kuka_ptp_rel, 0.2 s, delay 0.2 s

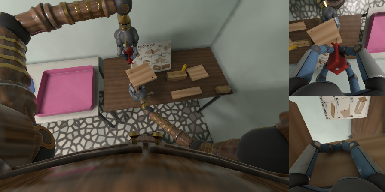R joints -89 -10 41 78 -126 -26 14, 624 106 202, 89 46 -3, -40 73 -55, 16, tips 0 -19 175, 13 -10 174, -2 16 175, -16 7 174. L joints 37 85 -91 106 85 -91 30, 648 111 511, 0 3 -100, -77 64 2, 34, tips 0 26 179, 26 -1 178, -2 -28 179, -28 0 179. Torso joints 619. Base. Camera 97 2 1081, 42 1 -91, 2 -100 0

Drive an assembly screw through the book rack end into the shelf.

R: GRIP(0.6)
L: PTP_REL {A1 0.02, A2 0.00, A3 0.00, A4 0.10, A5 -0.01, A6 0.00, A7 0.08}
L: GRIP(19.7)
L: SET_ring({ring_x -0.4, ring_y -1.2, ring_z 0.2})
